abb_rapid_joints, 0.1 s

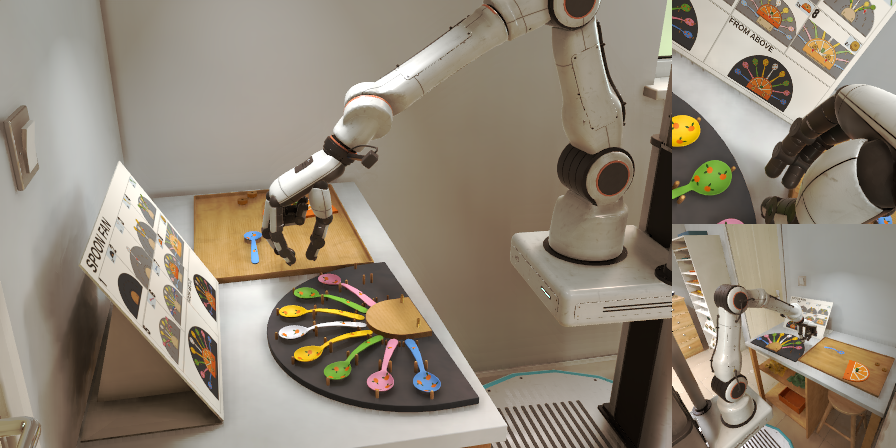R joints -8 12 109 -18 26 11, 673 90 76, 0 1 -100, 100 0 0, 18, tips 21 47 177, 34 86 178, 9 86 178, -14 57 93, -30 56 84. Torso joints 387. Base. Camera 732 1252 627, -10 -91 -39, -99 12 -2
MoveAbsJ [-7.9,11.9,109.1,-18.4,26.1,11.1], vmax, fine, tool0;
g_MoveTo 18.1;
Set_thumb [20.8,46.8,176.7];
Set_index [33.7,86.2,178.3];
Set_middle [9.0,86.3,178.2];
Set_ring [-13.7,56.9,93.5];
Set_little [-30.2,55.6,84.3];
Set_torso [387.0];
Set_base [0.0,0.0,0.0];

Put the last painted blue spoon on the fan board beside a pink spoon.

MoveAbsJ [-2.5,15.0,105.0,-12.8,26.3,1.6], vmax, fine, tool0;
g_MoveTo 18.4;
Set_thumb [20.9,46.6,176.8];
Set_index [33.7,86.3,178.2];
Set_ring [-13.8,56.8,93.4];
Set_little [-30.1,55.8,83.7];
Set_base [0.0,-0.1,0.0];
